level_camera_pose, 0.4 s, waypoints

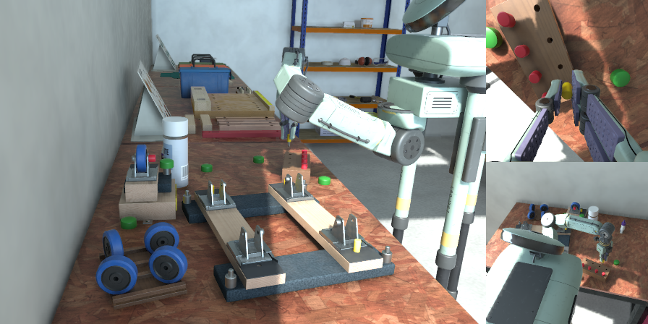R 164 384 1492, 0 100 0, -89 0 46, 12. Base. Camera 513, 1 31 95, 100 -3 0
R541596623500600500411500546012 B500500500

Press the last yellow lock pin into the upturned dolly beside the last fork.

R541596623500600500411500546000 B529561500
